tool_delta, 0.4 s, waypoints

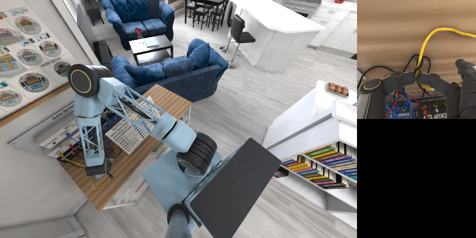R -545 935 185, -37 91 19, -66 -11 -74, 0, tips 0 -13 158, 30 95 177, 0 9 160, -30 95 176. Base. Camera 1809, 0 84 54, 100 0 0

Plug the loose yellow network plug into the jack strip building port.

R488489478506498514500t500510494i500499500m500484490r500500500 B500500500
